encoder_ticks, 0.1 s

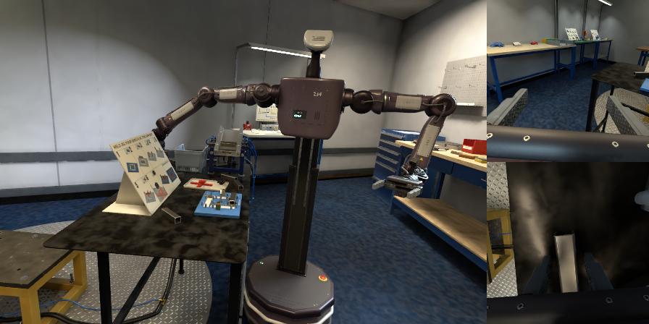R joints 22 88 -93 41 -28 44 45, 124 -797 22, 0 0 -100, -43 91 0, 44. L joints -1 94 -80 109 67 28 -111, 366 346 176, 83 -56 -7, -56 -83 -5, 110. Torso joints 780. Base. Camera 1415 107 462, -93 -29 -23, -31 95 7
2303,3052,990,2514,1735,2549,2561,44,2038,3122,1143,3290,2813,2372,780,110,780,0,0,2048

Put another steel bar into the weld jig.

2301,3058,991,2526,1741,2539,2567,4,2038,3122,1144,3290,2813,2372,780,110,780,0,0,2048
